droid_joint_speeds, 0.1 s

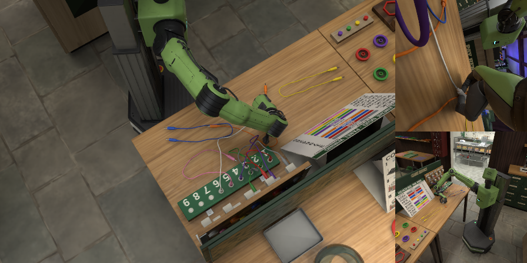R joints -43 123 89 71 -1, 436 -330 823, 42 46 -78, -72 70 3, 0, tips 17 36 105, 19 56 107, 6 44 71, -10 40 62. Torso joints 503. Base. Camera 226 -1086 2512, -4 36 -93, 100 -4 -6

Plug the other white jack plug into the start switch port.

[0.03, 0.00, 0.00, 0.02, 0.02, 1.00, 0.000, 0.000, 0.000, 0.000, 0.000, 0.000, 0.000, 0.000, 0.000, 0.000, 0.000, 0.000, 0.000, 0.000, 0.000, 0.00]
